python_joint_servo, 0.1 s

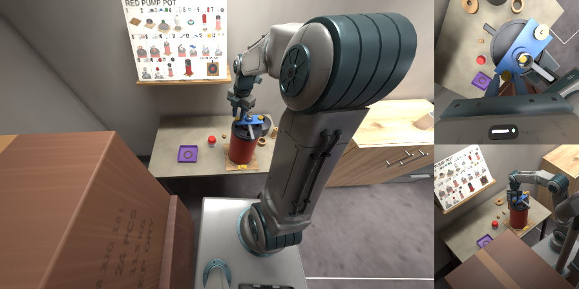R joints -12 12 -3 109 1 59 53, 490 76 1051, 0 0 -100, -69 -72 0, 30. Torso joints 510. Base. Head 2 54. Camera -3 153 1512, 58 2 -81, 4 -100 0
arm.servo_j([-0.213, 0.214, -0.046, 1.901, 0.016, 1.030, 0.922])
arm.gripper.move(0.030)
torso.move(0.510)
base.move(0.000, 0.000, 0.000)
head.move(0.038, 0.948)

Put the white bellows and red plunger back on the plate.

arm.servo_j([-0.220, 0.205, -0.040, 1.849, 0.014, 1.092, 0.924])
